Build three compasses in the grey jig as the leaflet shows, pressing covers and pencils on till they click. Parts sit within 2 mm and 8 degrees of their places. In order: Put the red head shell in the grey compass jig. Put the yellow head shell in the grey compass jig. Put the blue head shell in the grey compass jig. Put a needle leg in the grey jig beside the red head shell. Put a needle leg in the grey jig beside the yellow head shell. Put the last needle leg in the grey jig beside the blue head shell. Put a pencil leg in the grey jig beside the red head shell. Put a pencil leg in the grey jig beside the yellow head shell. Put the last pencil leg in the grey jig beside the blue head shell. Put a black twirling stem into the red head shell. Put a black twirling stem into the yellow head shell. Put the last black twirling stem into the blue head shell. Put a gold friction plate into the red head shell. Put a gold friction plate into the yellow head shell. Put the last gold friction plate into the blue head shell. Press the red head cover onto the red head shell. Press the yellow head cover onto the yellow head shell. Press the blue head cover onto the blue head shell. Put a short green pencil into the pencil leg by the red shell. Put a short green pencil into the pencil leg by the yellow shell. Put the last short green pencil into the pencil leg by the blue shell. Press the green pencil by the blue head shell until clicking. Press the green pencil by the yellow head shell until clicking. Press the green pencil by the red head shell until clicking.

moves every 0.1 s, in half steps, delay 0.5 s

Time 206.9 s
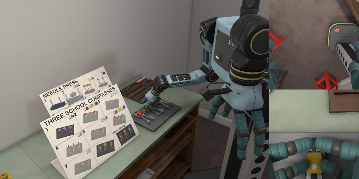C531 R509695530462587532565500576003t519490609i519510608m481516609r481484609e602647537 L554588345500600500482500598112t519566631i519434631m481434631r481566631e629546352

hold
R503496503e496500508
R503486503
R502474512
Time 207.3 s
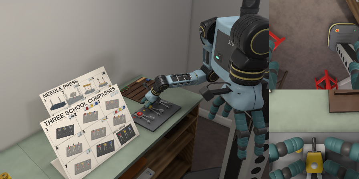C531 R509695530462587532565500576024t519480609i519520609m481521609r481480609e602646537 L554588345500600500482500598112t519566631i519434631m481434631r481566631e629546352

R502472540
R502478576t500499500
R503486608e516482554
R501492628e516478564
R502496638e516474567
R503498642e515474563
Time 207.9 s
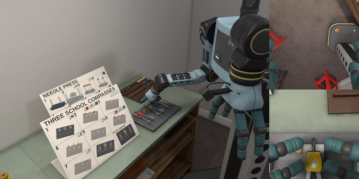C531 R509692530462587532565500576025t519480609i519520609m481521609r481480609e602646538 L554588345500600500482500598112t519566631i519434631m481434631r481566631e629546352

R503498642500498500500e512472560
R504498641e510472556
R504498641e506470555
R504498641e502470553
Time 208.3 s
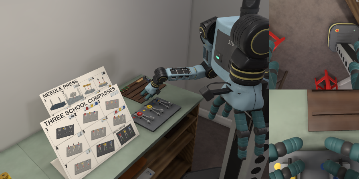C531 R509690547462587532565500576025t519479609i519520609m481521609r481479609e605644545 L555588345500600500482500598112t519566631i519434631m481434631r481566631e629546352

R504498641e498470551
R504498641e494470549
R503498642e487470547
R504498641e483470545
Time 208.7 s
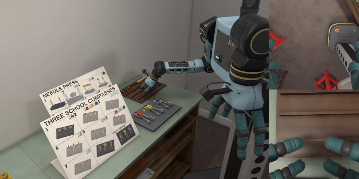C531 R510690569462587531564500577026t519479609i519521609m481521609r481479609e607640555 L554588345500600500482500598112t519566631i519434631m481434631r481566631e629546352

R503500637e476470543
R504502631
R502506617
R503512598503498500500
